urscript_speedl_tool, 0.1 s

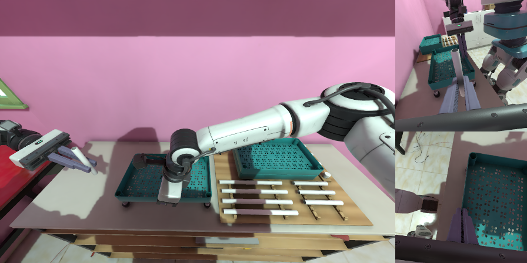R -113 444 191, -34 94 0, 2 1 100, 2. L -361 369 265, 89 42 -17, -19 0 -98, 13. Base. Head 0 40. Camera 518, 0 64 77, 100 0 0

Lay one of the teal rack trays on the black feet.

speedl(in_tool([0.006, -0.004, 0.017, 0.00, 0.00, 0.00]), a=5) # right
rq_move(254) # right
speedl(in_tool([0.000, 0.000, 0.000, 0.00, 0.00, 0.00]), a=5) # left
rq_move(255) # left
set_base([0.000, 0.000, 0.00])
set_head([0.00, 0.00])
